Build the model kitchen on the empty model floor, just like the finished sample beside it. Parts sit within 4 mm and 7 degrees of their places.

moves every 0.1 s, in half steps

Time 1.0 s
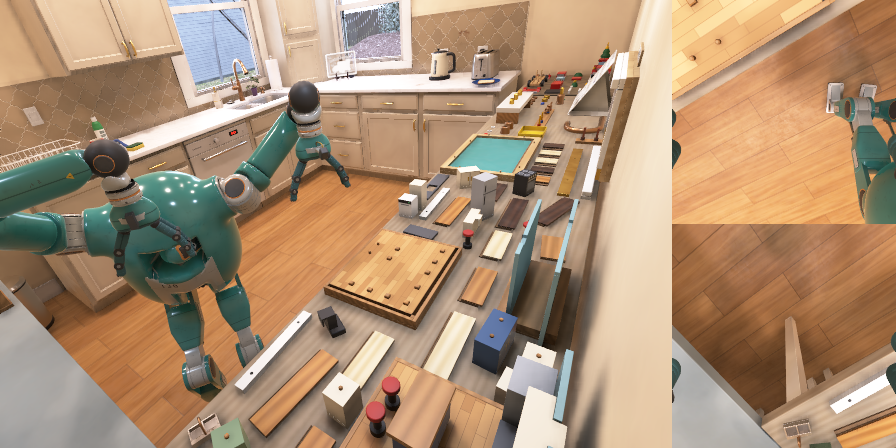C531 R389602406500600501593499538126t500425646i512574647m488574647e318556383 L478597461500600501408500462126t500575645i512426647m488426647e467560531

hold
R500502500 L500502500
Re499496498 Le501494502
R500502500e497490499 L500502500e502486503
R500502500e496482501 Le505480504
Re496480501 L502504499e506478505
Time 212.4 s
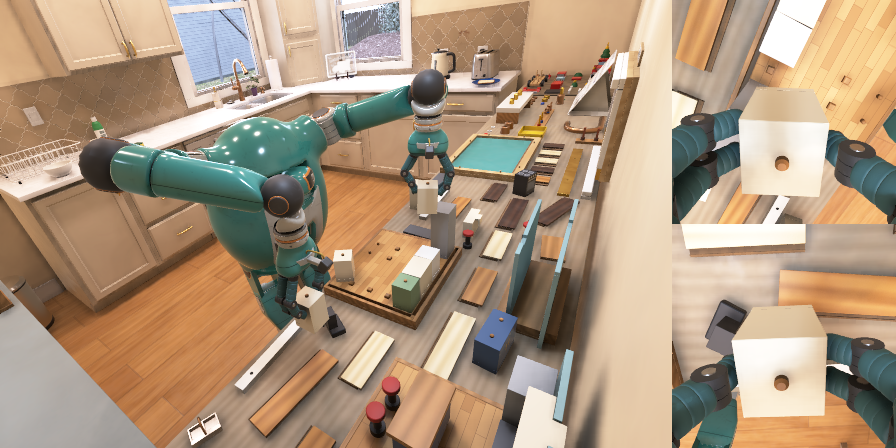C531 R472620379500600500442500419043t500469646i512529646m488529646e400542390 L545598443500600500404500529043t500530645i512469647m488470646e559558514

L508506470499558498500e491494480
L506516481499540498500
L503534491500520500500
L502554496498508501500
L500570500
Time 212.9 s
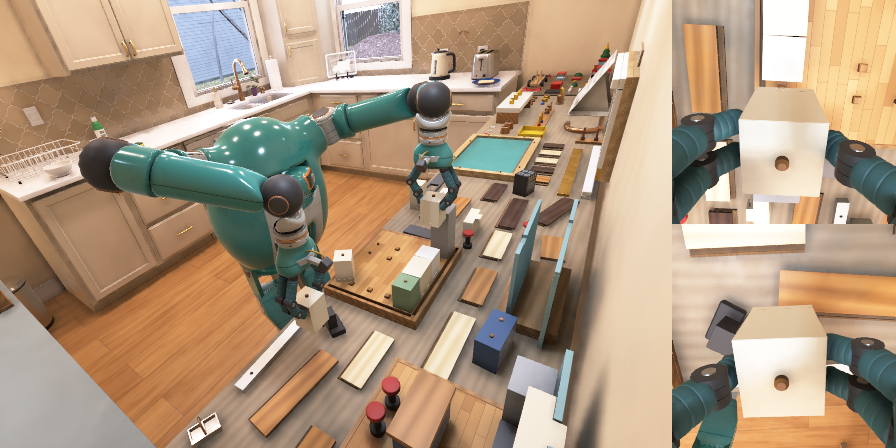C531 R472620379500600500442500419043t500469646i512529646m488529646e400542390 L547605438500600500419500558043t500530645i512469647m488470646e558561511

L500570500
L500554500
L498532501
L500514500
hold
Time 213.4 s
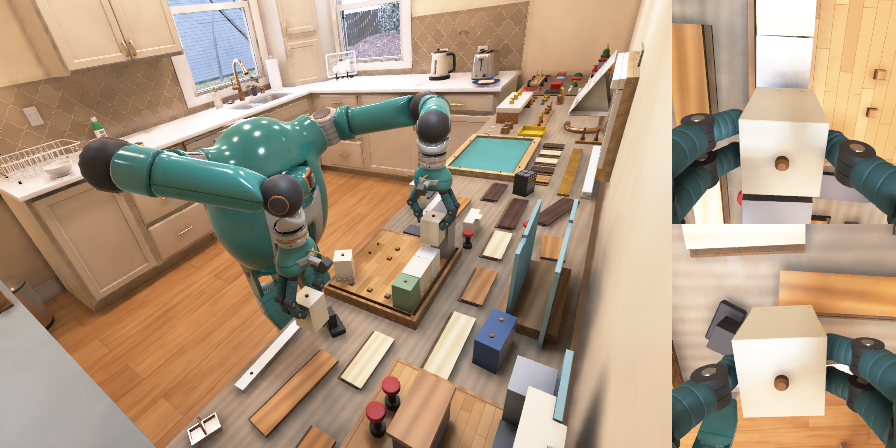C531 R472620379500600500442500419043t500469646i512529646m488529646e400542390 L547617438500600499419500558043t500530645i512469647m488470646e560566512

L500500500
hold
L501500502
L503502505502500499500
L506506508
L507508507
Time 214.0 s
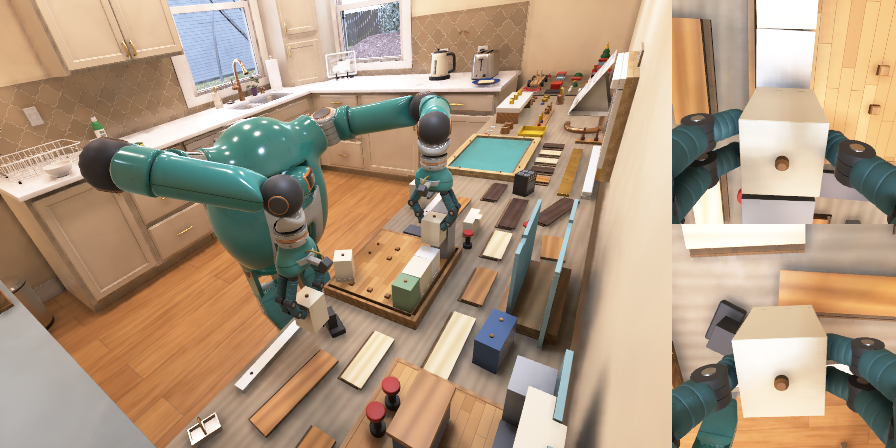C531 R472620379500600500442500419043t500469646i512529646m488529646e400542390 L547618439500600500419500558043t500530645i512469647m488470646e560567512

L507508507499502498500
L505504507
hold
hold
L500500500
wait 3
L500504500
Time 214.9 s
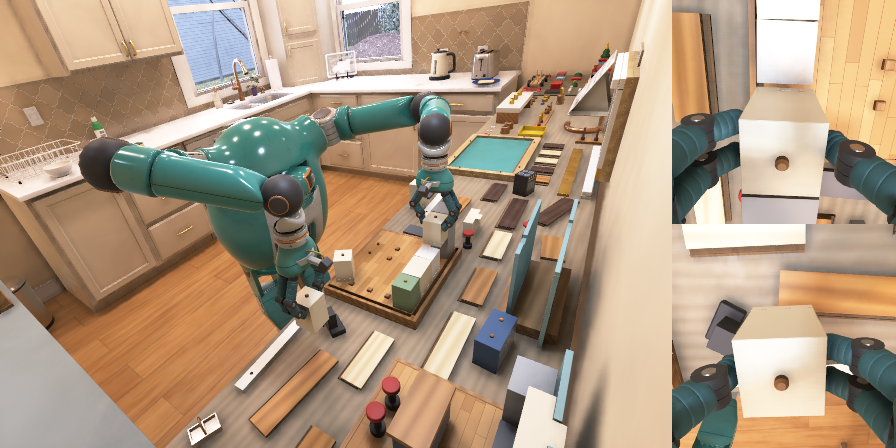C531 R472620379500600500442500419043t500469646i512529646m488529646e400542390 L548619440501600500419501559043t500530645i512469647m488470646e560567514

L500508500
L500510500
L500510500
L500510500
L500510500
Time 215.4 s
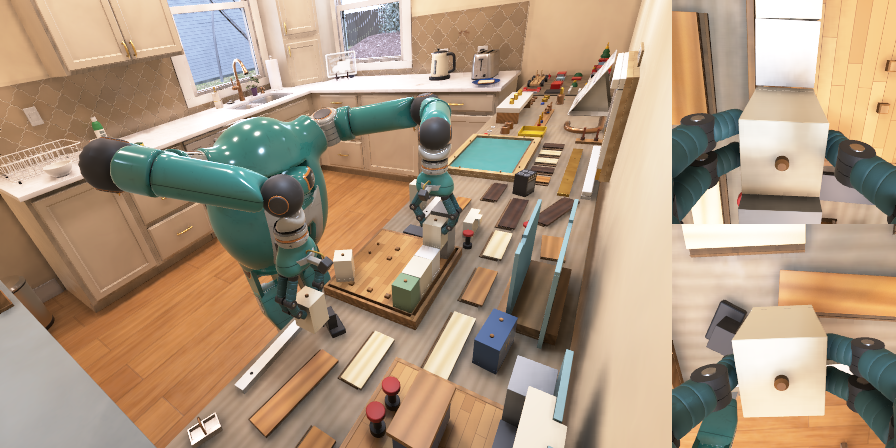C531 R472620379500600500442500419043t500469646i512529646m488529646e400542390 L548622440501600500419501559043t500530645i512469647m488470646e561569514

L500510500
L500510500
L500510500
L500510500
L500510500
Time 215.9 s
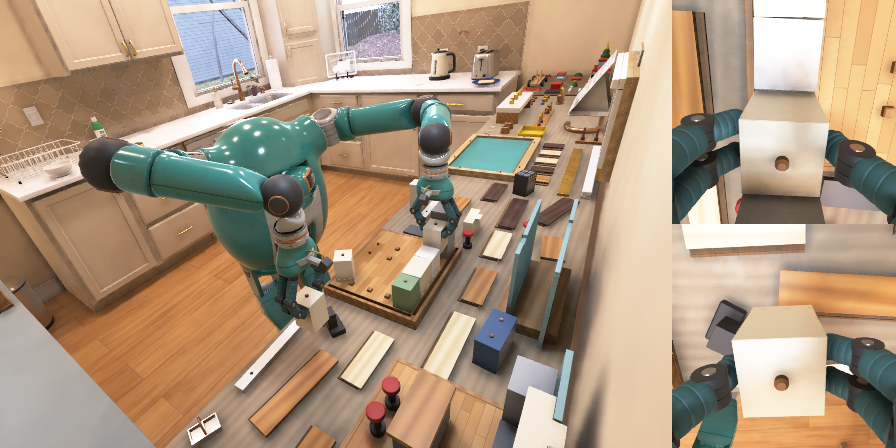C531 R472620379500600500442500419043t500469646i512529646m488529646e400542390 L548625440501600500419501559043t500530645i512469647m488470646e561570514

L500510500
L500510500
L500510500
L500510500
L500510500
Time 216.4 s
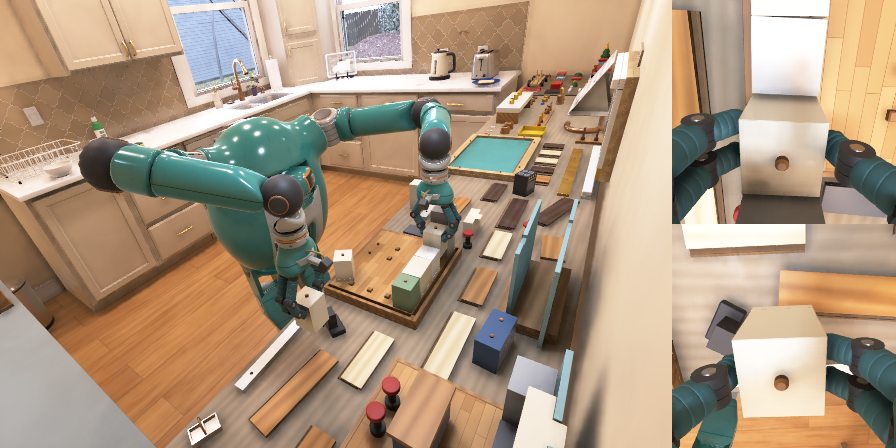C531 R472620379500600500442500419043t500469646i512529646m488529646e400542390 L548628440501600500419501559043t500530645i512469647m488470646e561571514

L500510500
L500510500
L500510500
L500510500
L500510500
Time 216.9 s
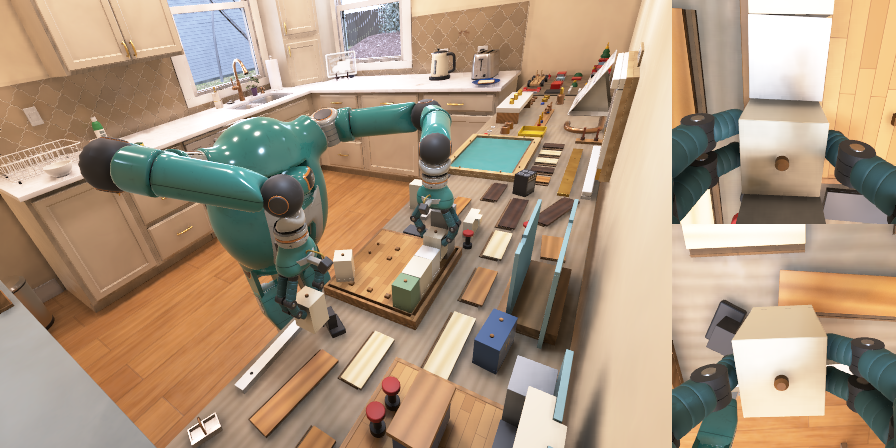C531 R472620379500600500442500419043t500469646i512529646m488529646e400542390 L548631440501600499419501559043t500530645i512469647m488470646e561573514

L500508500
L500508500
L500510500
Ri500489498 L499512498501500497500
L499510498
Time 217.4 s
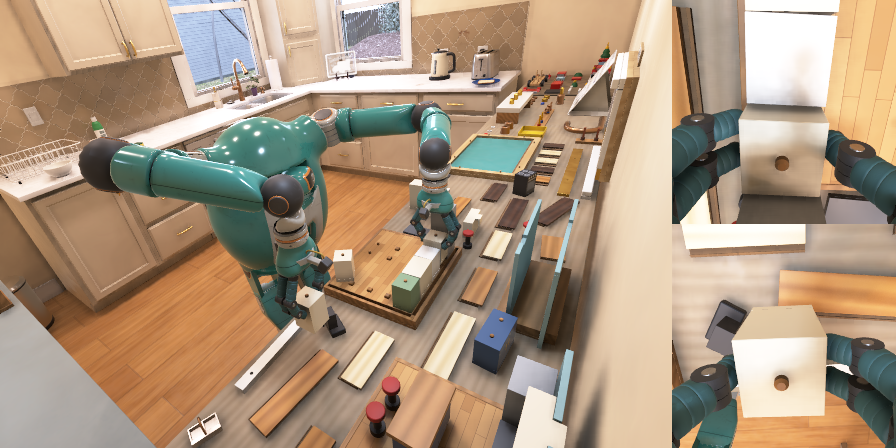C531 R472620379500600500442500419043t500469646i512529646m488529646e400542390 L548634440502600500419502559043t500530645i512469647m488470646e561574514

L500510500500500500500
L500510500
L500510500
L498510501
L498512501
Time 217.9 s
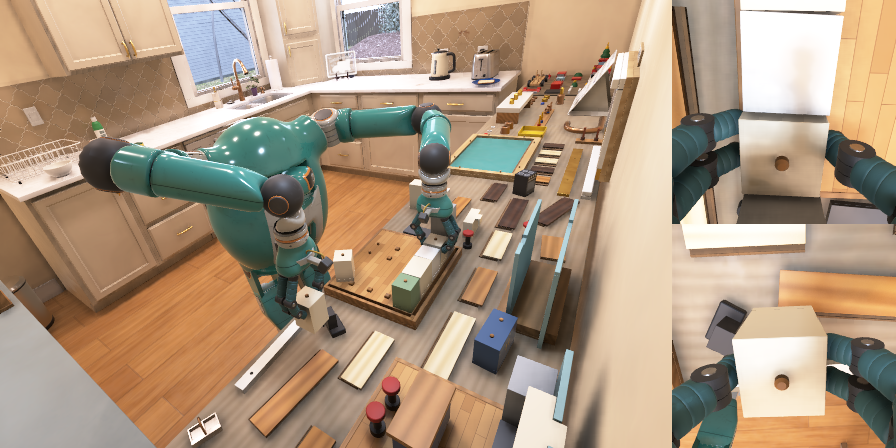C531 R472620379500600500442500419043t500469646i512529646m488529646e400542390 L548636439502600500419501559043t500530645i512469647m488470646e561576514

L501512502
L503508501
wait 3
L500504500t500492499i500507499m500506499
Lt500498500i500502500m500501500
Lt500501500i500499500m500499500
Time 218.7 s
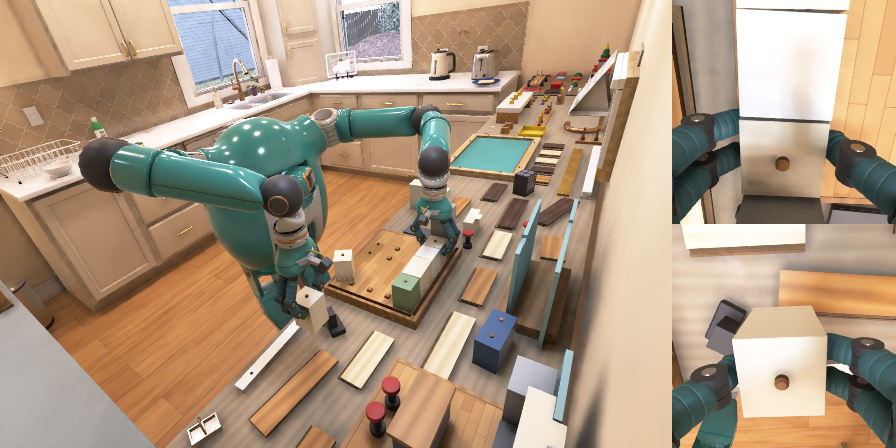C531 R472620379500600500442500419043t500469646i512529646m488529646e400542390 L548638439502600500419502559044t500530645i512469647m488470646e561576514

Lt500502500i500497500m500497500
Lt500503500i500496500m500496500
Lt500506500i500495500m500495500
L500498500t500506500i500495500
Lm500497500
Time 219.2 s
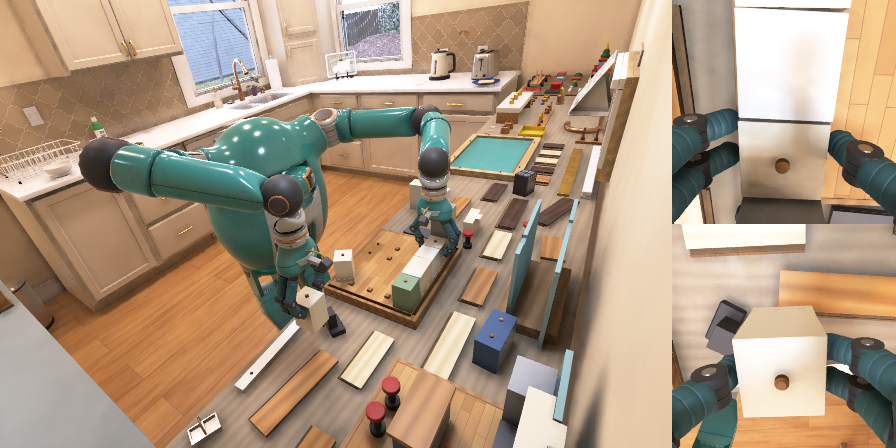C531 R472620379500600500442500419043t500469646i512529646m488529646e400542390 L548638440502600500419502559054t500536645i512464647m488465646e561577514

Li500498500
hold
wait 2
R508500509 L502490499
R522500519 L501478497
R542498537 L498460494
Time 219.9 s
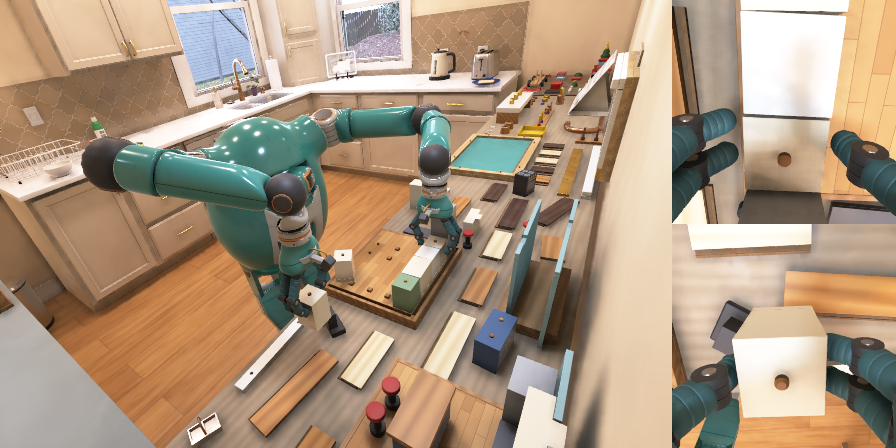C531 R473620381500600500442500419043t500469646i512529646m488529646e402542390 L548637439502600500419502559058t500538645i512463647m488463646e561575513

R561498553 L497450495
R577500566 L497454495
R585504575e586496526 L500464500
R590516579e593502533 L501452502e497470499
R590528579e594514535 L503432508
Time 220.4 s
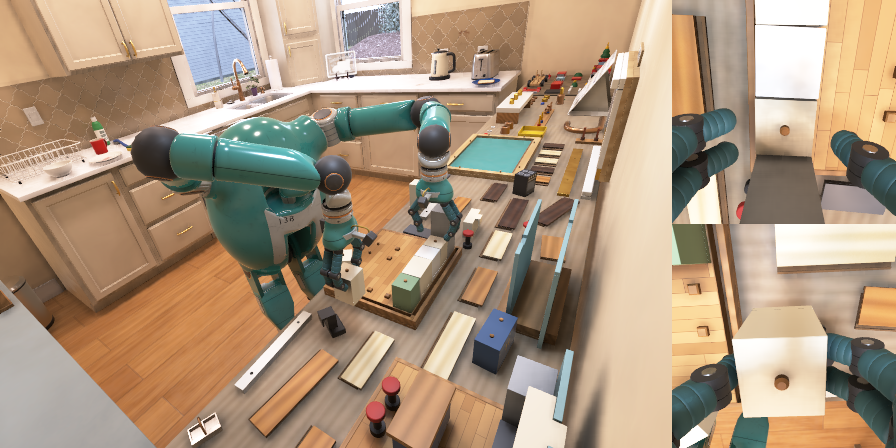C531 R495622399499600500442499419043t500469646i512529646m488529646e423542396 L548624439502600500419501559058t500538645i512463647m488463646e560569513

R580544571501498497500e586526533 L508416522
R568554560 L514414541
R548542542 L524408566
R528528527500500500500 L531414588501500502500
R512512511 L535426597
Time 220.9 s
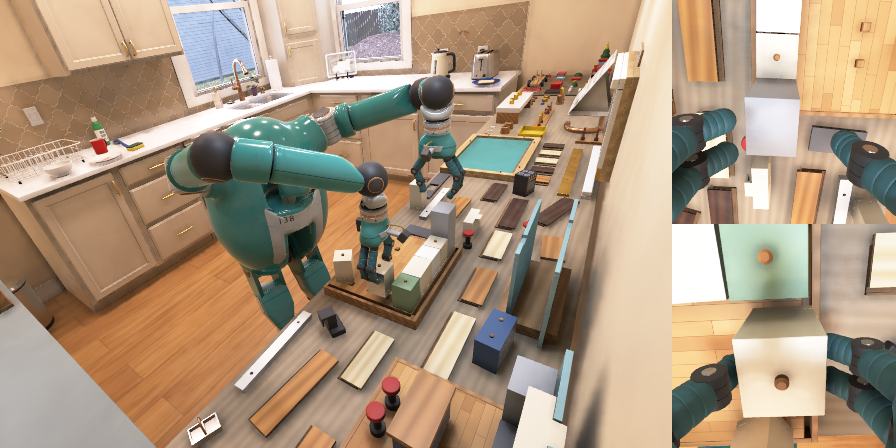C531 R511633413500600500442500418043t500469646i512529646m488529646e441549403 L553600452502600499419502559058t500538645i512463647m488463646e561558526

L537440603501500502500
L539462607
L538482605501500502500
L535494593
L527498574
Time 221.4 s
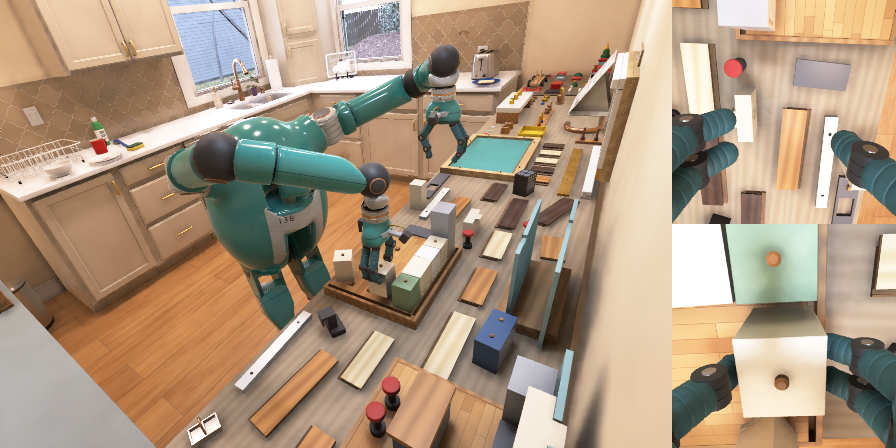C531 R511633414500600500442500418043t500469646i512529646m488529646e441549403 L564591480501600499419501559058t500538645i512463647m488463646e560555552

L518500551
L512500531
L506500515
L502500503501500502500
hold
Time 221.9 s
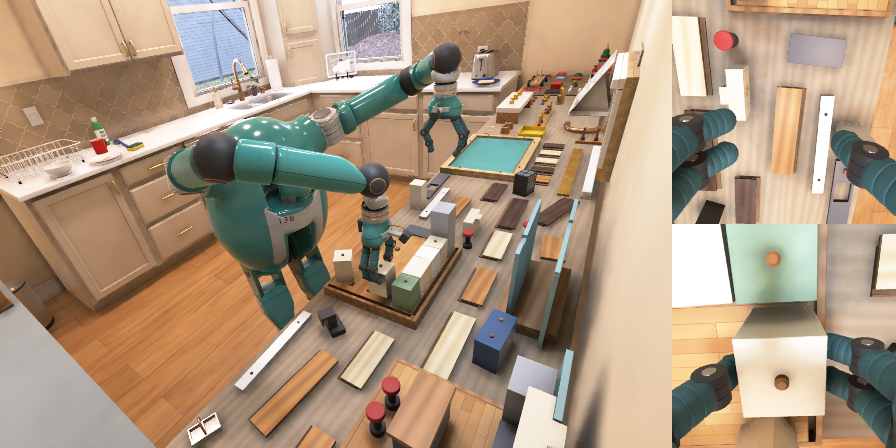C531 R511633414500600500442500418043t500469646i512529646m488529646e441549403 L567591488500600500419500559058t500538645i512463647m488463646e559555559

hold
hold
R502502499
R506506498
R508508497
R507508495502500499500
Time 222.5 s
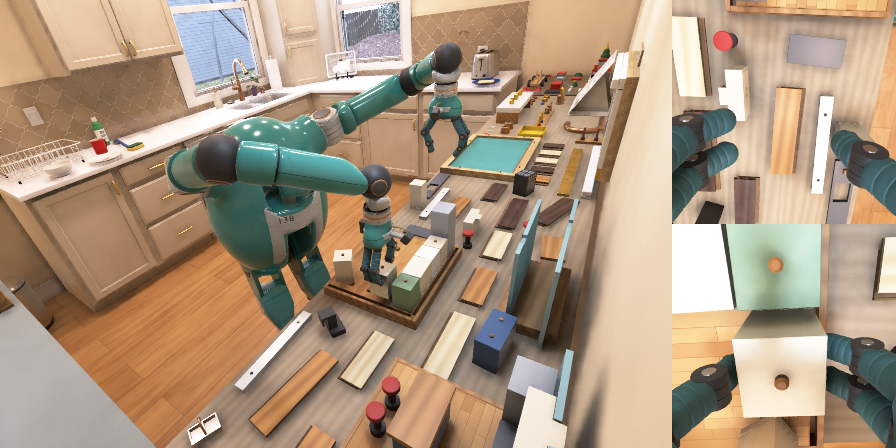C531 R512634413500600500443500418043t500469646i512529646m488529646e442550403 L567591488500600500419500559058t500538645i512463647m488463646e559555559

R507508495
R507508495
R506508498
R503510498
R500512500
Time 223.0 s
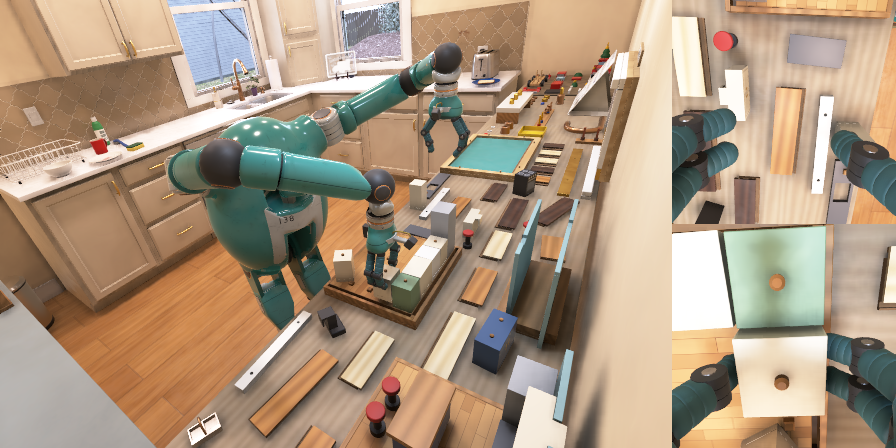C531 R514637412500600501442501418043t500469646i512529646m488529646e443553403 L567591488500600500419500559058t500538645i512463647m488463646e559555559

R500510500
R500510500
R500512500
R500510500
R500506500
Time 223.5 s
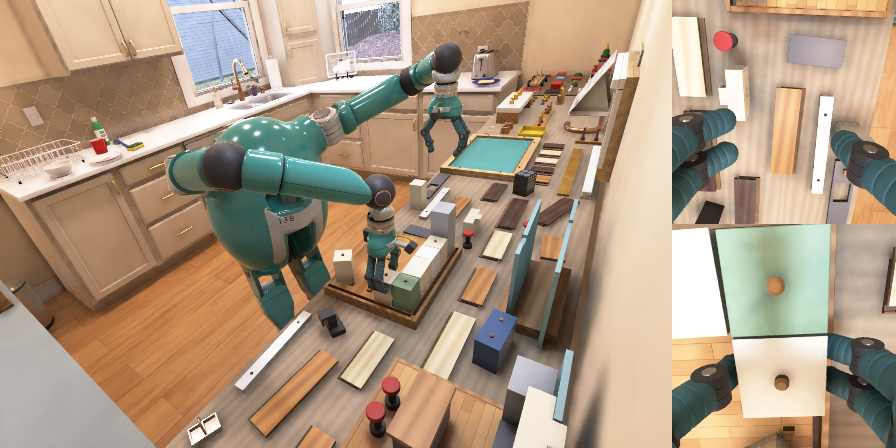C531 R514639412501600501442501418043t500469645i512529646m488529646e444554403 L567591488500600500419500559058t500538645i512463647m488463646e559555559

hold
hold
R500500500
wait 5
Rt500508499i500495499m500494499
Rt500501500i500499500m500499500
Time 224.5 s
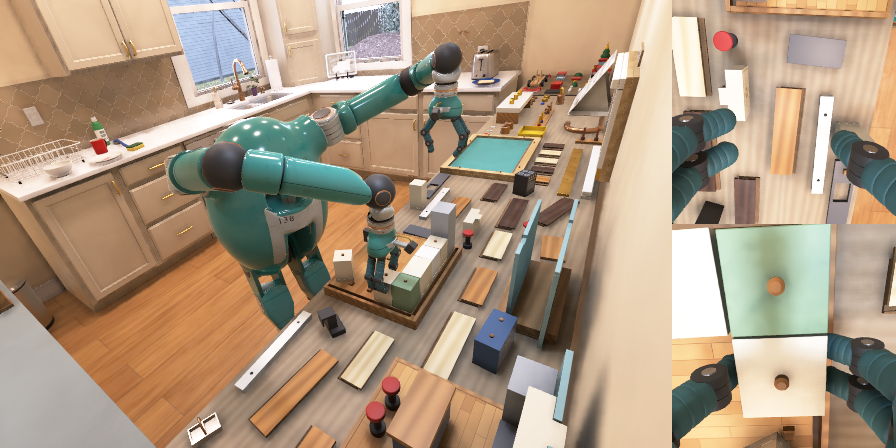C531 R514639412501600501442501418045t500468646i512530647m488529646e444554403 L567591488500600500419500559058t500538645i512463647m488463646e559555559

Rt500498500i500502500m500502500
Rt500497500i500503500m500503500
Rt500496500i500504500m500504500
Rt500494500i500506500m500506500
Rt500496500m500506500
Ri500504500
hold
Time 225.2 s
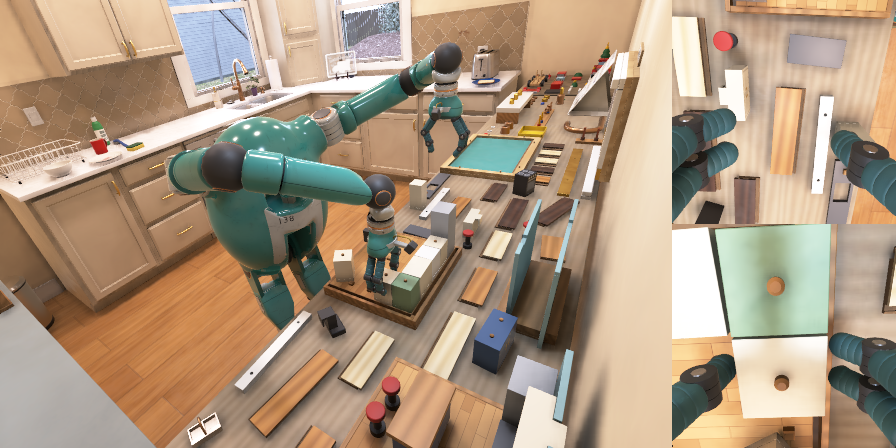C531 R514639412501600501442501418058t500462646i512536647m488537646e444554403 L567591488500600500419500559058t500538645i512463647m488463646e559555559

hold
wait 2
R498488501
R498472501501498502500t500496500i500504500m500504500
R498450504500494500500t500495500i500505500m500505500
R496434508500486500500
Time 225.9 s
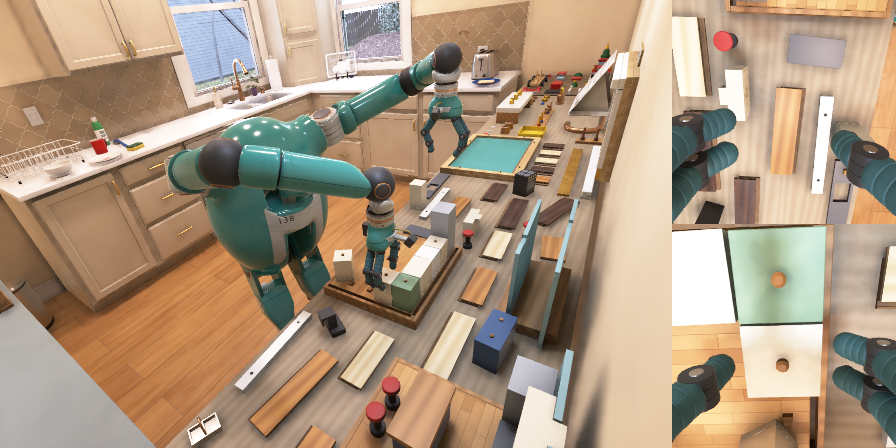C531 R514633413500600501444501417063t500459646i512539647m488540646e442551403 L567591488500600500419500559058t500538645i512463647m488463646e559555559

R489436515500470500500
R481450522500454500500
R473474531500438500500
R469488536500426500500
R467498540500420500500e483492492
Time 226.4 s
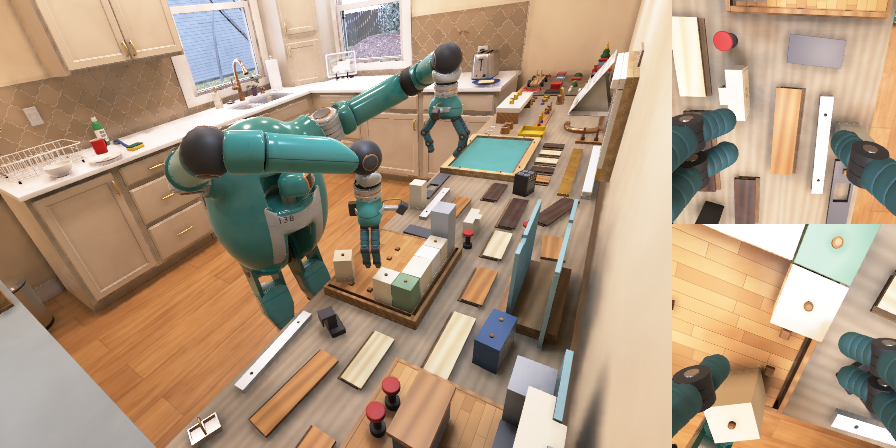C531 R508622420500600501489501401068t500457646i512541647m488542646e437546402 L567591488500600500419500559058t500538645i512463647m488463646e559555559

R466500543500418500500
R466500543500418500500
R465502541498418501500
R467500540498420501500
R467500540500418500500e490500492
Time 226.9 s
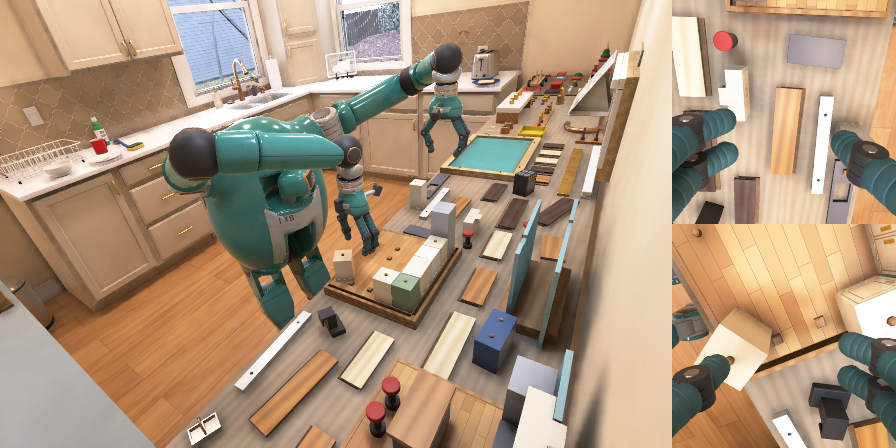C531 R499622431500600500562500422068t500457646i512541647m488542646e433545399 L567591488500600500419500559058t500538645i512463647m488463646e559555559

R468500542500418500500e491500494
R468500542500420500500e494504495
R469500536501430502500e495504496
R474502530501440502500
R485500520500458500500
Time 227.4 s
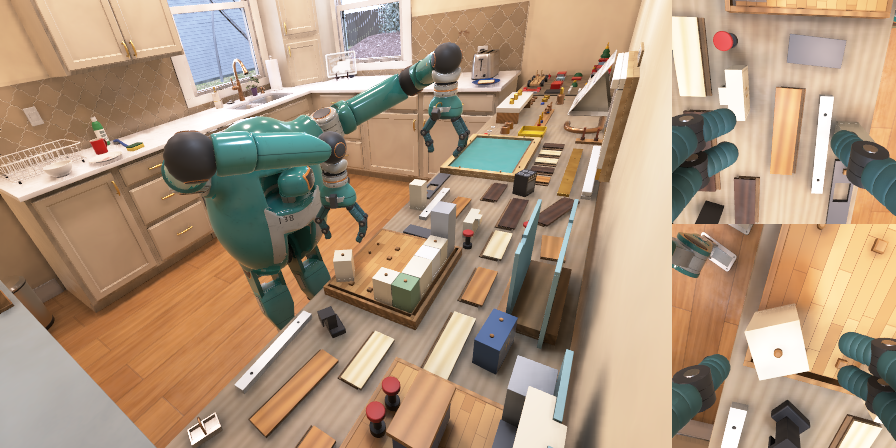C531 R490622441500600500598500480068t500457646i512541647m488542646e431546398 L567591488500600500419500559058t500538645i512463647m488463646e559555559

R491500511500476500500
R495500506500488500500
hold
hold
hold
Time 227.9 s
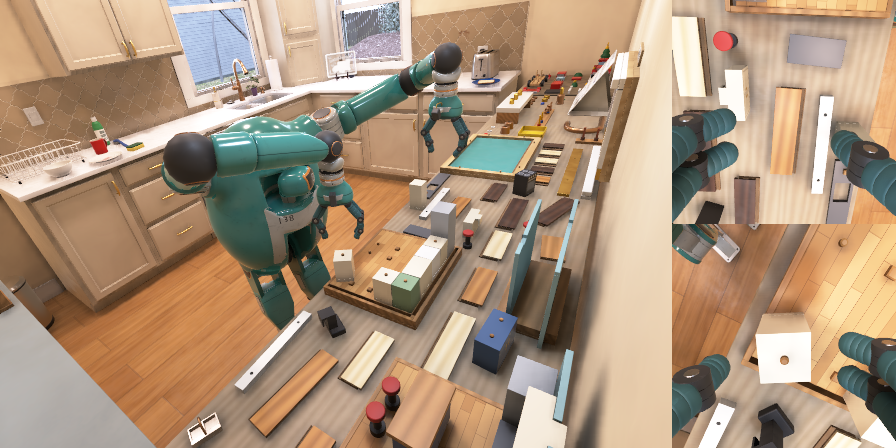C531 R489622443500600500600500492068t500457646i512541647m488542646e431546398 L567591488500600500419500559058t500538645i512463647m488463646e559555559

R499506491
R498516480
R496534473501502502500
R496548473
R499558484
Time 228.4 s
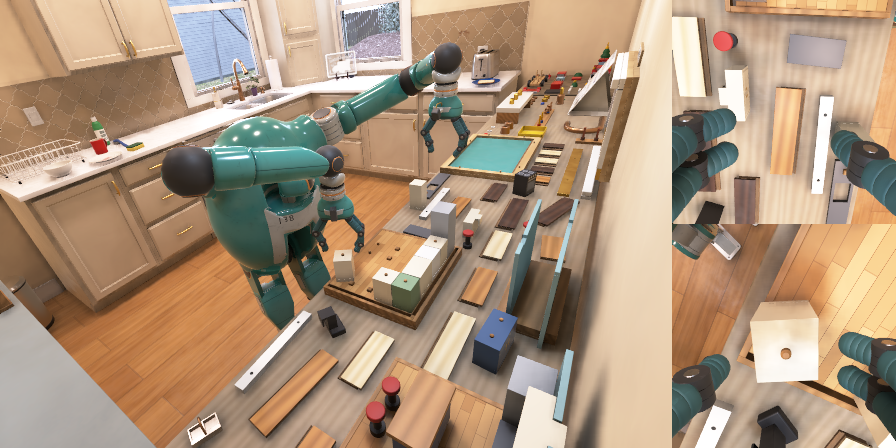C531 R488630437499600501600501491068t500457646i512541647m488542646e429551395 L567591488500600500419500559058t500538645i512463647m488463646e559555559

R501556494t500504500i500496500m500496500e511524498
R500544500t500505500i500495500m500495500
R500526500i500495500
R500512500t500505500i500495500m500495500
Rt500506499i500496500m500496500
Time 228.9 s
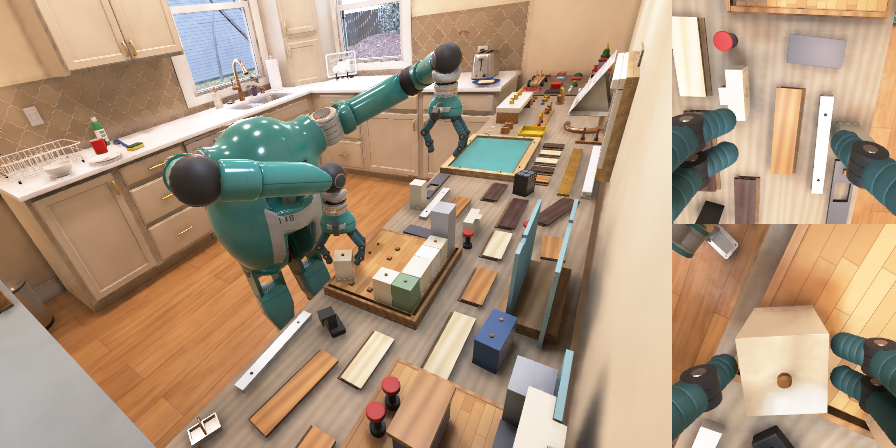C531 R488639437499600501600501491057t500463646i512536647m488536646e431556395 L567591488500600500419500559058t500538645i512463647m488463646e559555559

Rt500502500i500498500
Rt500505499i500496500m500496500
Rt500503500
Rt500505500i500495500m500495500
Rt500504500i500495500m500495500
Rt500505499i500496499
Rt500513497i500490498m500490498
Rt500520494i500485496m500486496
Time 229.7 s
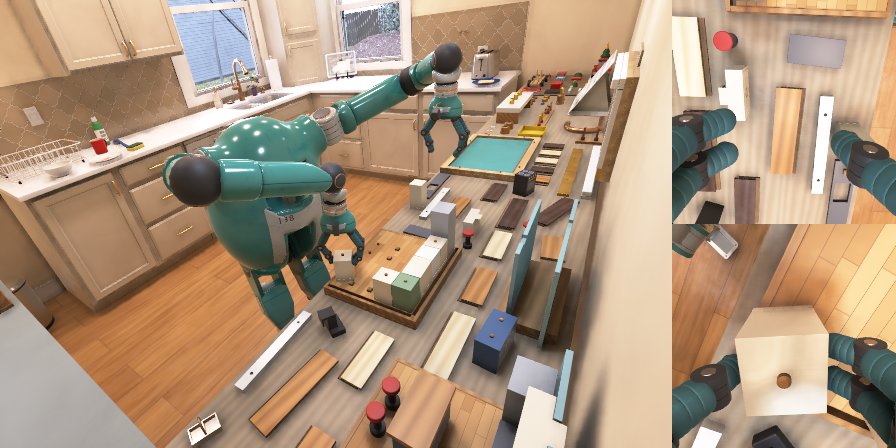C531 R488639437499600501600501491044t500469645i512530646m488531647e431556395 L567591488500600500419500559058t500538645i512463647m488463646e559555559

Rt500518495i500487497m500487497
Ri500486497m500487497
Rt500515496i500488497m500488497
Rt500514497i500489498m500489498
R500498500t500513497m500490498
R500488500i500490498
R500476500t500512497m500491498
R500472500500504500500i500491498
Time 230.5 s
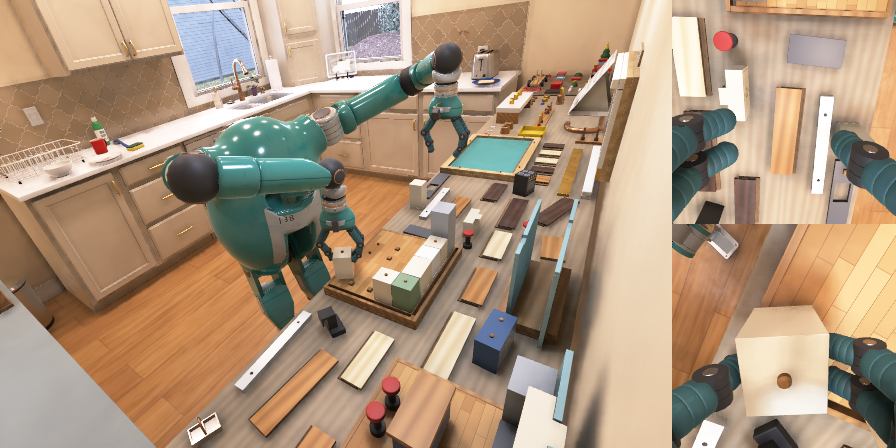C531 R488635437499600501600501490043t500470645i512530646m488530646e431554395 L567591488500600500419500559058t500538645i512463647m488463646e559555559

R502474499500510500500
R505484494500524500500t500511497
R509494489500540500500
R513500484498558501500
R515500480498574501500e505488507
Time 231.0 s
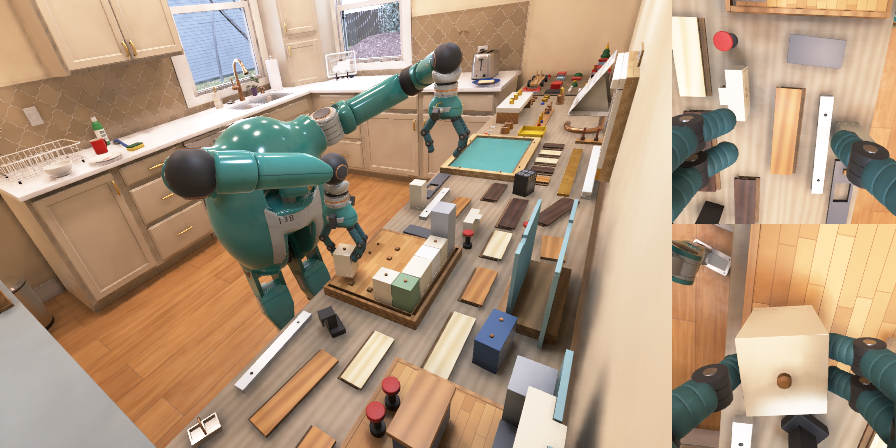C531 R490633435499600500592501461043t500470645i512530646m488530646e430552395 L567591488500600500419500559058t500538645i512463647m488463646e559555559

R517500479500580500500t500512497e505486507
R518500480499582498500
R517500479499584498500
R519498478500584500500
R517500479500584500500
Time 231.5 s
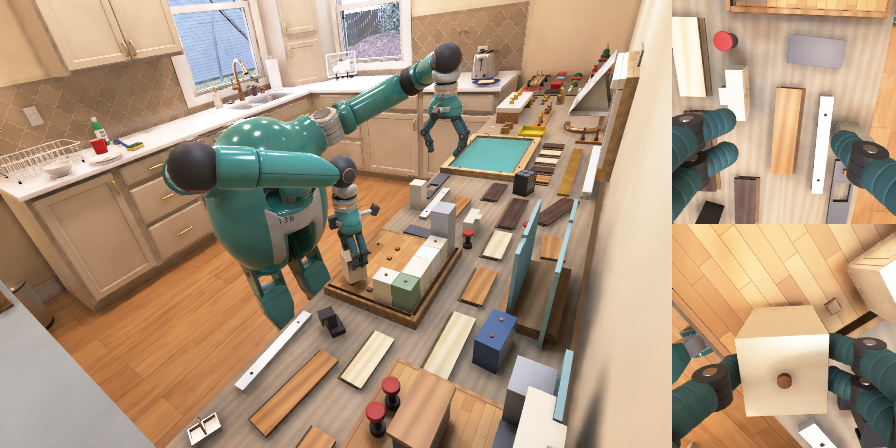C531 R495633428499600500530500405043t500470645i512530646m488530646e432550397 L567591488500600500419500559058t500538645i512463647m488463646e559555559

R517500479499584498500e506488508
R517498479501584497500e507486510
R518498480502582499500e507490510
R516500481500574500500e508494509
R513500484500562500500e507494507
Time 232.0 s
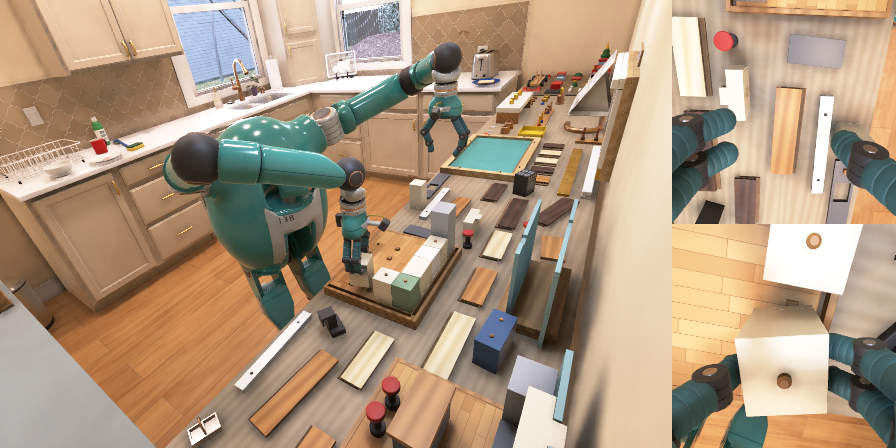C531 R500633423500600500458500409043t500470645i512530646m488530646e433547399 L567591488500600500419500559058t500538645i512463647m488463646e559555559

R508502487500544500500
R507500493499526498500
R503500498499512498500
hold
hold
hold
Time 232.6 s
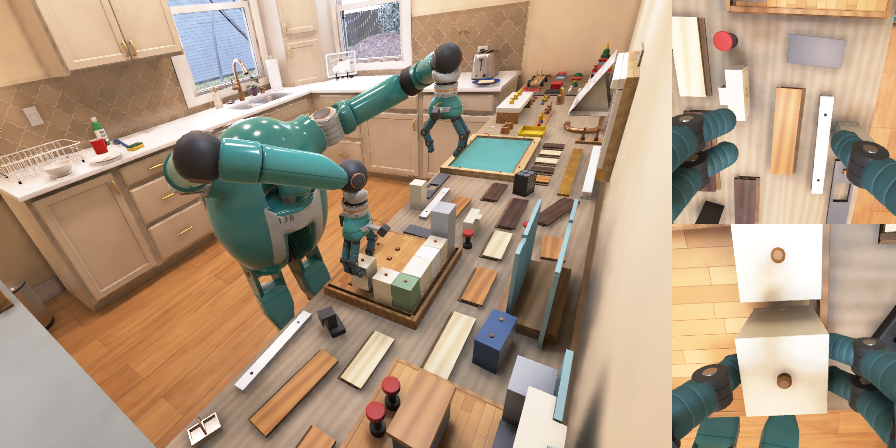C531 R501633422501600499442500418043t500470645i512530646m488530646e434547400 L567591488500600500419500559058t500538645i512463647m488463646e559555559

R502500499
R505504497501500502500
R507506495
R507508495
R507506495
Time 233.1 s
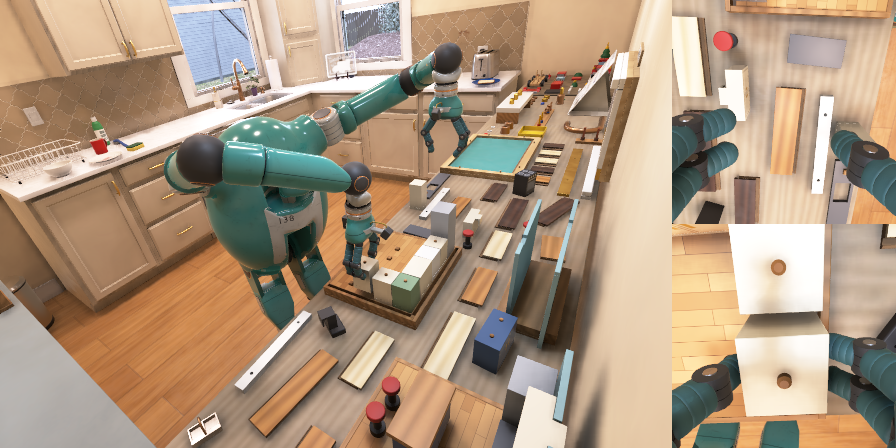C531 R502634421500600500442500418043t500470645i512530646m488530646e435548400 L567591488500600500419500559058t500538645i512463647m488463646e559555559

R507508495
R507508495
R504508495
R502510499
R500512500
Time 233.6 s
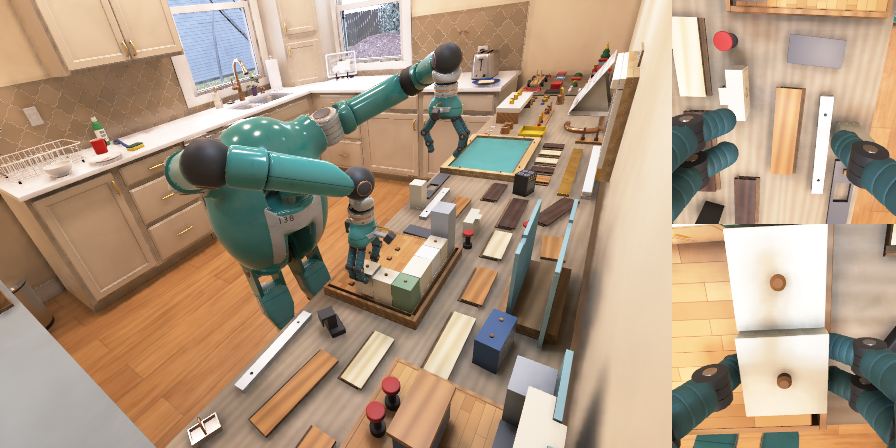C531 R504637420500600500443500418043t500470645i512530646m488530646e437550400 L567591488500600500419500559058t500538645i512463647m488463646e559555559

R500512500
R500510500
R500510500
R500508500
hold
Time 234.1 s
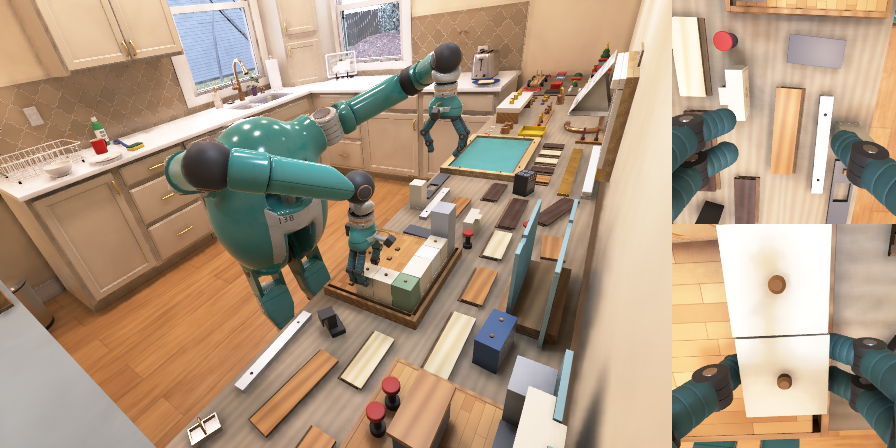C531 R504639420500600500442500418043t500470645i512530646m488530646e437551399 L567591488500600500419500559058t500538645i512463647m488463646e559555559

hold
R500500500
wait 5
Rt500509499i500493500m500494500
Rt500495504i500506503m500506503
Rt500475505i500519504m500519504
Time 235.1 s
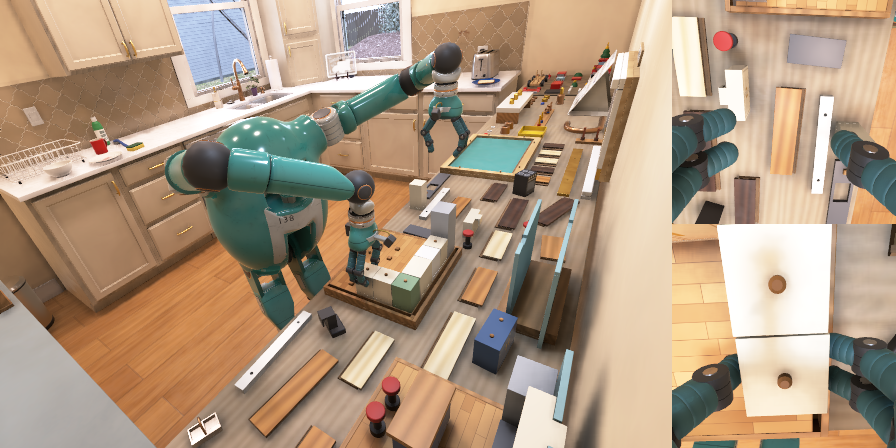C531 R504639420500600500443500418045t500469646i512531647m488531647e437551399 L567591488500600500419500559058t500538645i512463647m488463646e559555559

Rt500462502i500537501m500537501
Rt500462497i500538497m500538497
Ri500527496m500527496
Rt500488497
Rt500496499
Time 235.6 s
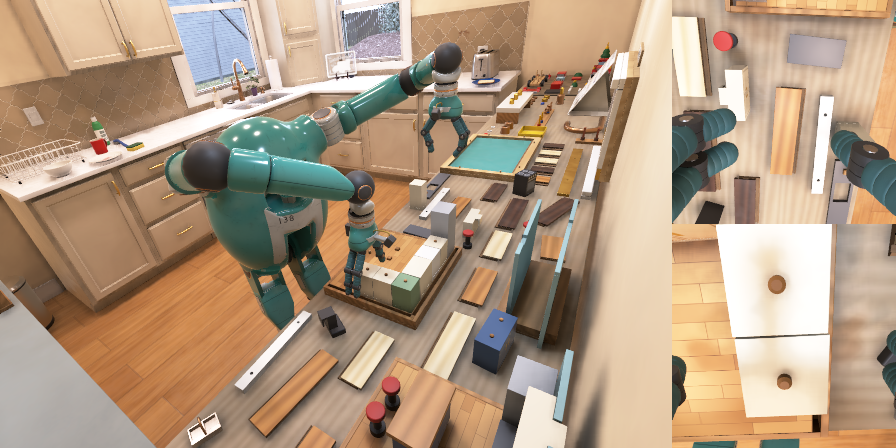C531 R503639420500600500443500418126t500427646i512572647m488573647e437552399 L567591488500600500419500559058t500538645i512463647m488463646e559555559

Rt500498499
Rt500499499
R500494500 L502504496500498500500t500495500i500505500m500505500
R500482500 L505512487500492500500
R496460498t500509500i500492500m500492500 L511526470500484500500t500499500i500501500m500500501
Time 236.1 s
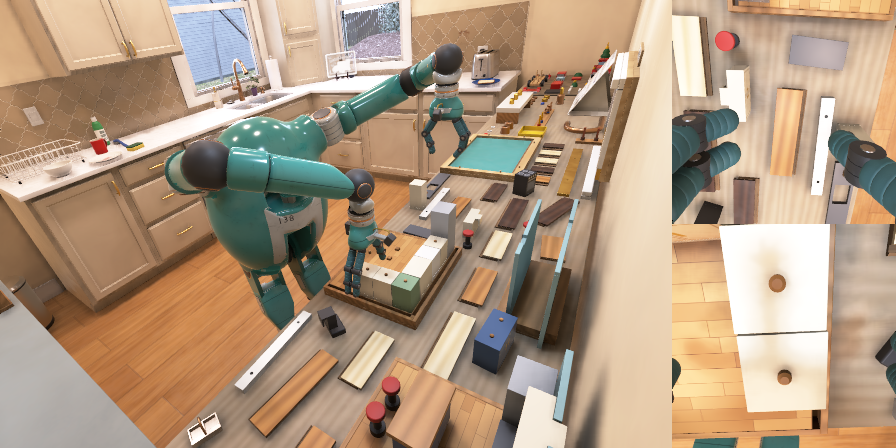C531 R504637420500600500443500418126t500425645i512573647m488574647e437551399 L567592487500600500418500557052t500535645i512465647m488466646e559555558

R488436494t500512500i500489500m500488500 L519544450500474500500t500494499i500504499m500504499
R470420482t500512500i500489500m500489500 L528560432500464500500t500499500i500501500m500500501
R450412469t500509499i500490499m500490499 L534572416500456500500t500494499i500505499m500505499
R429410457t500507500i500490500m500490500 L534572416499456498500t500501500i500501500m500500501
R413408444t500506500i500489500m500489500e394454483 L529566426501460497500
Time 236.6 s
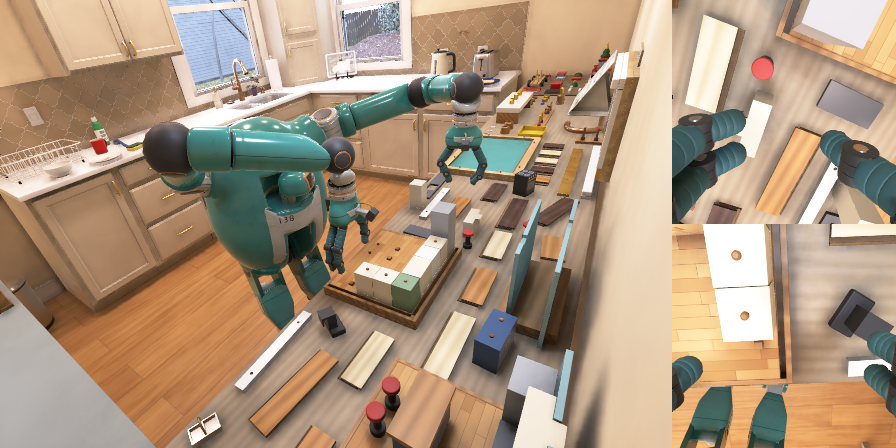C531 R493616413500600500442500418100t500441645i512558647m488557647e421540396 L575608468499600500403499526045t500531645i512469646m488469646e563563541

R402410439t500506500i500489500m500488500e386462486 L522550444501470497500t500502501
R399410438t500506500i500489499m500489499e385472492 L514532464499480498500
R399424438t500507500i500489495m500489494e389488494 L509520482500490500500
R402436439t500508500i500488490m500488489e393494500 L505504494499496498500
R401462437t500508499i500488486m500489486e400504503
